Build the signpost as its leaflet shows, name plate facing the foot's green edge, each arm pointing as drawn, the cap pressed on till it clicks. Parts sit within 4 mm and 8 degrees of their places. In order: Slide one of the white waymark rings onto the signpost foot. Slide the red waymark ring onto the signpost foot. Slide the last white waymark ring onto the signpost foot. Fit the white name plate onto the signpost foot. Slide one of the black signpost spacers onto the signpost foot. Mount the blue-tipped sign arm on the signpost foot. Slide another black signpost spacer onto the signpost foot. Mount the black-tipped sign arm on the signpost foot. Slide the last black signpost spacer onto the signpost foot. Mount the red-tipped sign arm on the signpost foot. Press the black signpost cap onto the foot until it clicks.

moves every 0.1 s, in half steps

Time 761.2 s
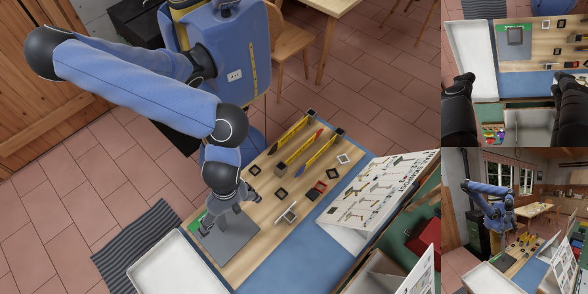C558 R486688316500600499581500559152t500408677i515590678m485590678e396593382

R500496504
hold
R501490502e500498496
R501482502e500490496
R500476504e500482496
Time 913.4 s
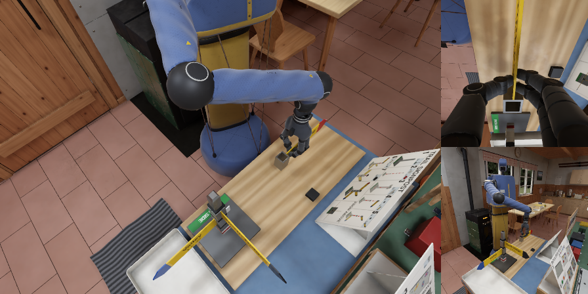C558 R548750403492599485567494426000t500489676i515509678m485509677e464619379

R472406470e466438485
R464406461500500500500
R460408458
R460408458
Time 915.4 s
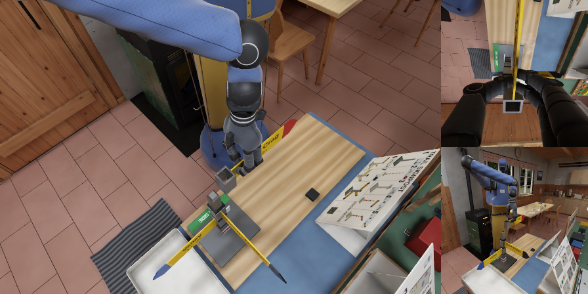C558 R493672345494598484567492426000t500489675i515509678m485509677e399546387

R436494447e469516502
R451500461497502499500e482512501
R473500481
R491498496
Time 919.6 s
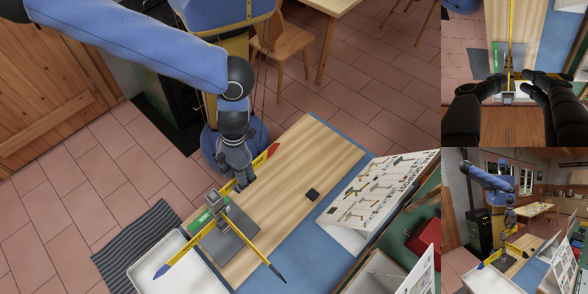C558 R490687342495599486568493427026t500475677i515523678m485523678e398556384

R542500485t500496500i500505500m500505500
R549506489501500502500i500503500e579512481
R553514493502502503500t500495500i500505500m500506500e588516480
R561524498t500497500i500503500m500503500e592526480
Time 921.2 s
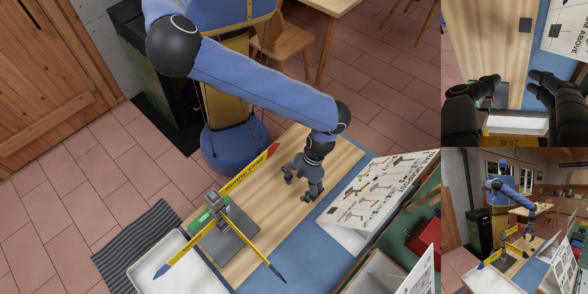C558 R544734352488599489568500426053t500461677i515537678m485537678e464591378

R557578532499500498500i500501500
R555580533t500498500i500501500m500502500e581578525
R555578533i500501500e584576531
R557578532500500500500e583580538
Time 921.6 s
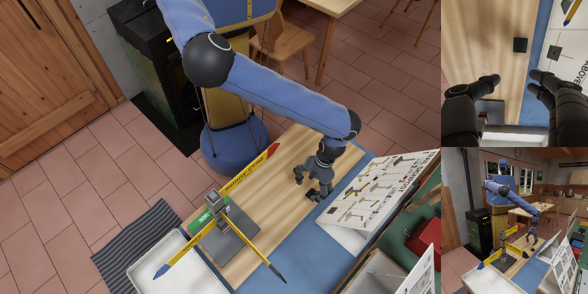C558 R559754360488599489567500426056t500460677i515538678m485539678e479605382

R551580529e575584540
R542578525e564582540
R523566517e541580532
R509550508e521576525
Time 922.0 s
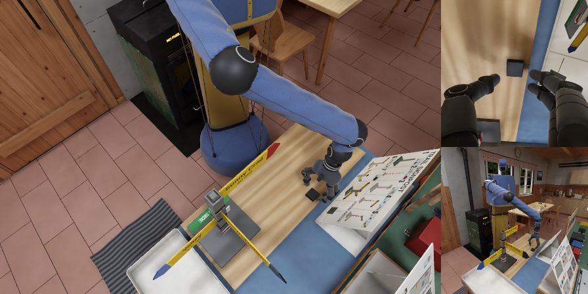C558 R569769365488599490567501426057t500459677i515539678m485539678e491621389

R499526503e507552517
R497508502e510526513
R497500502
hold
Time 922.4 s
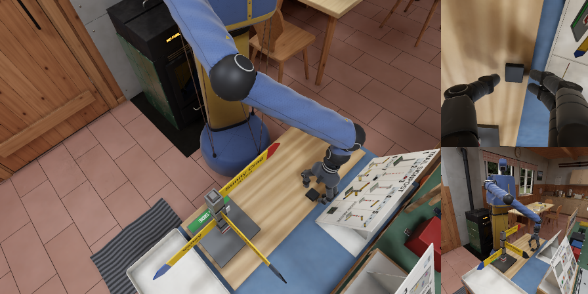C558 R569775365488599490567500426057t500459677i515539678m485539678e490626390

hold
hold
hold
R496496500
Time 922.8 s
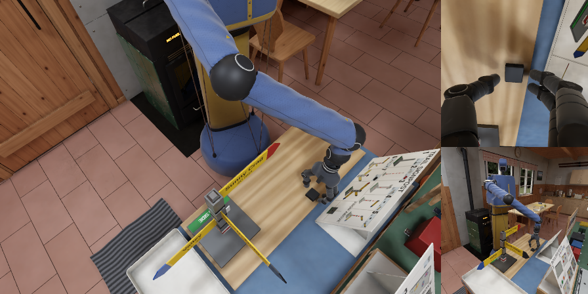C558 R570775365488599489567500426057t500459677i515539678m485539678e490626389

hold
R498498501
hold
hold
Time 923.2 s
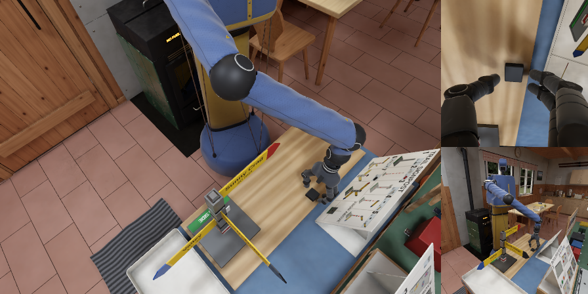C558 R570774365488599489567500426057t500459677i515539678m485539678e490625389

R497516502t500501500m500499500e509538516
R495532503i500499500e506560519
R495534503t500506499i500495499m500495499
R497522502t500503500i500497500m500497500
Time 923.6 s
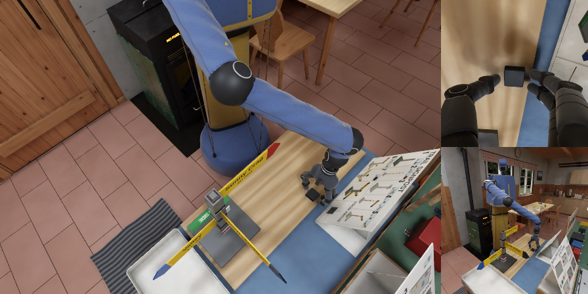C558 R569780365488599490567500426055t500461677i515538678m485538678e489632391

R497510502t500507499i500494499m500494499
Rt500499500i500500501m500500501
Ri500501500m500501500
Rt500503500i500496500m500496500
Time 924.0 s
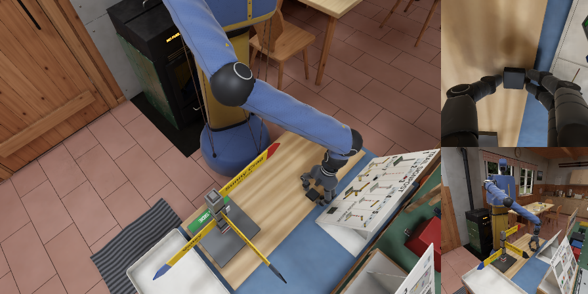C558 R569781365488599489567500426049t500464676i515535678m485535678e489633391

Rt500510500i500490500m500494500
Rt500504500i500498500m500498500
Rt500506499i500493499m500494499
Rt500515495i500486496m500485496
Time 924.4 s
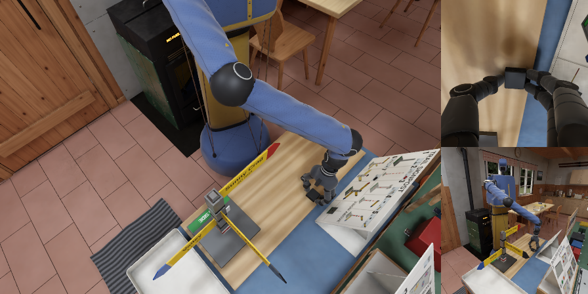C558 R569781365488599489567500426041t500469676i515532678m485532678e489633391

Rt500526490i500478493m500477493
Rt500527489i500478493m500478493
Rt500528489i500477493m500477493
hold
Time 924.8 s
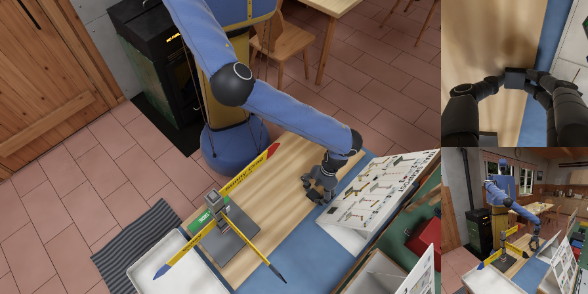C558 R569781365488599489567500426037t500471676i515530677m485530678e489633391

hold
R497468502
R494436501
R485426494500494500500
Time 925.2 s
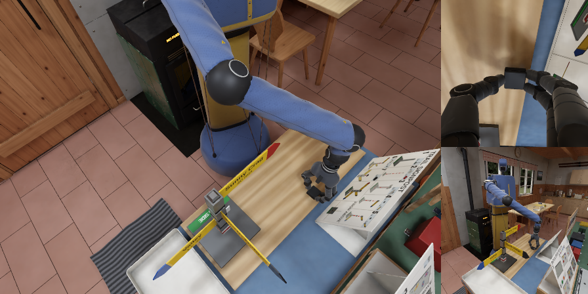C558 R569774365488599489568500426037t500471676i515530677m485529678e487629389

R478434489500488500500e489458485
R474448487500488500500e491464489
R477458488503488501500
R467448482503480501500
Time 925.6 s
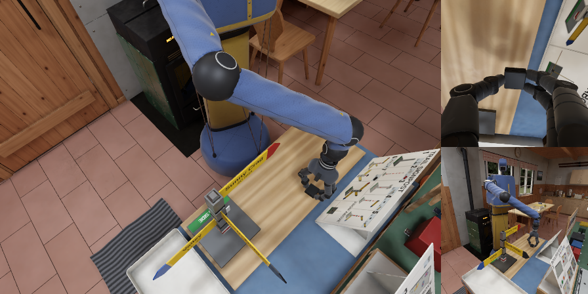C558 R564761362490599488575500434037t500471676i515530677m485529678e480618384

R453434478500474500500
R441420473500470500500e448436477
R440418474501468502500e451430482
R440416474501468502500e448430486
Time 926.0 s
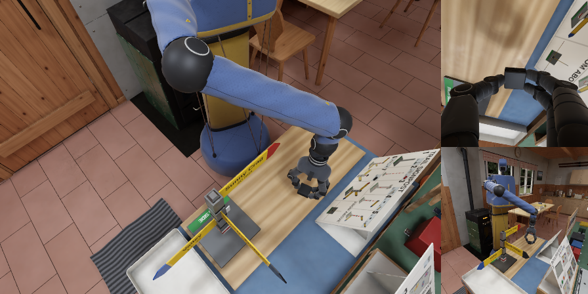C558 R552744356493599485589499454037t500471676i515530677m485529678e466602378

R439420477503468501500
R436418476503468501500
R434420477500468500500e441434494
R434420477500468500500
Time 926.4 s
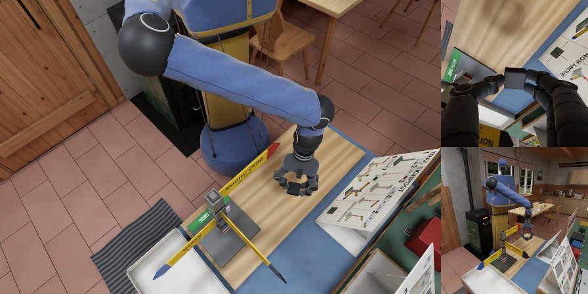C558 R539726350497599484597499478037t500471676i515530677m485529678e449585375

R434420480503466501500
R431420484503466501500
R432424486501468502500e439448507
R440436488501474502500e452454509
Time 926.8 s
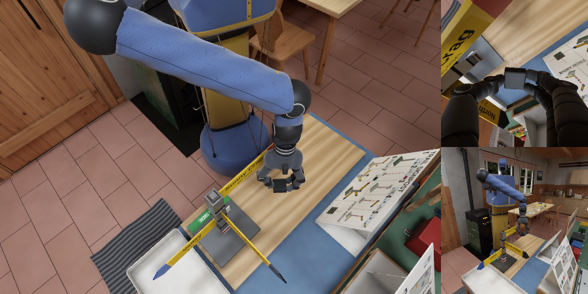C558 R524709346501599484600500503037t500471676i515530677m485529678e431570376

R451448491500478500500e461466508
R462460494500482500500
R462464494501484502500
R449456492503480501500
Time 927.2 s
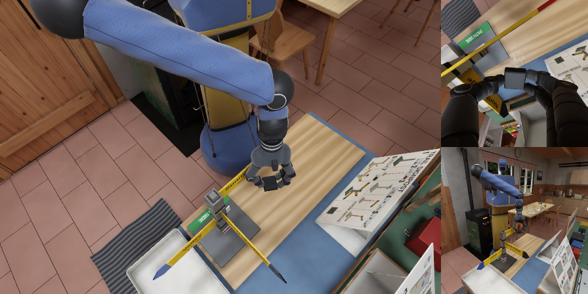C558 R516700345503599484598500518037t500471676i515530677m485529678e420562379

R432440486502472499500e438466517
R421436482500468500500e434462521
R417438478500466500500e430468523
R415448475502464499500e421498519
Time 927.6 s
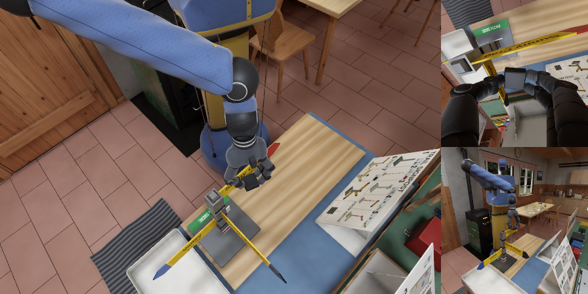C558 R499686340507599485591500542037t500471676i515530677m485529678e401552385

R411458468501466502500e419518516
R407472461501468502500e434514517
R412482458500468500500e447510516
R428492467500476500500e458528507
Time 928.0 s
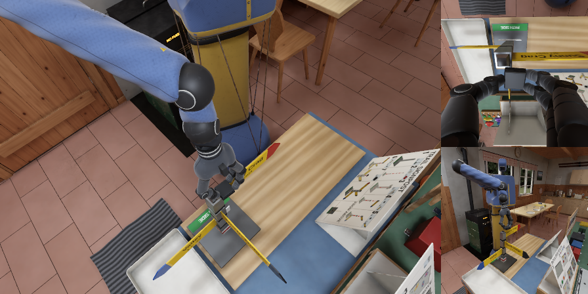C558 R480681331510599488578500563037t500471676i515530677m485529678e381554390

R448500477500484500500e476540498
R473504488e498528492
Re515512489
hold
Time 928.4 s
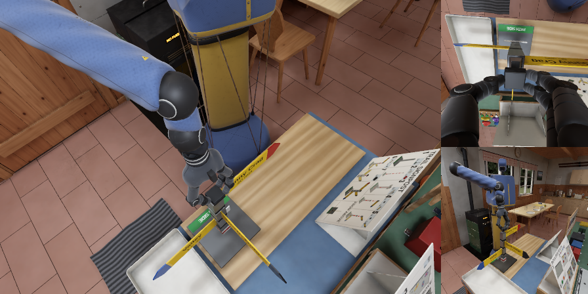C558 R475681329511599488574500567037t500471676i515530677m485529678e375558392

hold
hold
hold
hold
hold
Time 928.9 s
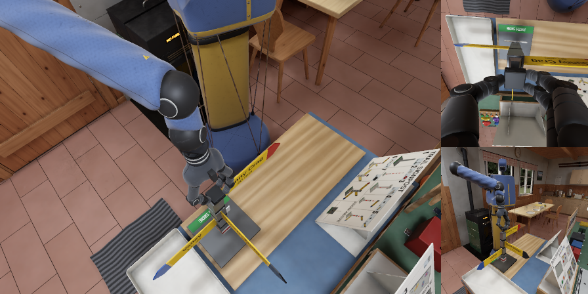C558 R475681329511599488575500567037t500471676i515530677m485529678e375558392

R486516515500498500500
R477530524
R480532518
R490528506
